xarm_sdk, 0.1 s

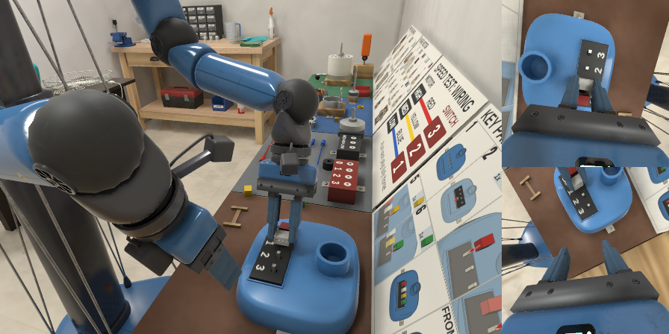R 473 -227 149, 14 39 -91, 94 -33 0, 61. L 529 -64 76, 0 -37 -93, -100 0 0, 26. Base. Camera 626 -473 443, -30 82 -49, 95 32 -5
right.set_servo_cartesian([472.6, -226.6, 149.2, 180.0, -24.3, 70.9])
right.set_gripper_position(550)
left.set_servo_cartesian([529.0, -63.9, 76.4, 179.9, -22.0, -90.1])
left.set_gripper_position(231)
base.move(0.0, 0.0, 0.0)

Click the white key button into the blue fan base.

right.set_servo_cartesian([472.4, -226.5, 149.3, 180.0, -24.3, 70.9])
left.set_servo_cartesian([529.1, -63.9, 74.5, 180.0, -22.0, -90.0])
left.set_gripper_position(131)
base.move(0.0, 0.1, 0.0)
